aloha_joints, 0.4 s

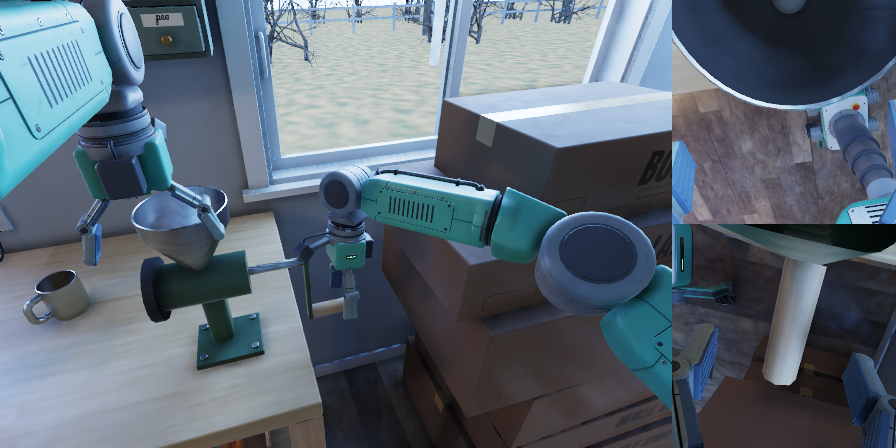R joints 112 -4 60 41 -43 -89 -48, 618 -20 976, -13 11 -99, 99 -5 -13, 85. L joints 154 -3 5 62 0 -92 6, 544 230 1211, 0 0 -100, 0 -100 0, 116. Torso joints 220. Camera 156 132 1456, 80 -25 -54, -31 -95 -3
[2.695, -0.055, 0.094, 1.079, 0.008, -1.610, 0.109, 1.00, 1.947, -0.071, 1.050, 0.721, -0.754, -1.553, -0.845, 0.73, 0.220]

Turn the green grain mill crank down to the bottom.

[2.694, -0.055, 0.094, 1.078, 0.008, -1.611, 0.109, 1.00, 1.964, -0.181, 1.046, 0.400, -0.721, -1.765, -0.961, 0.73, 0.220]
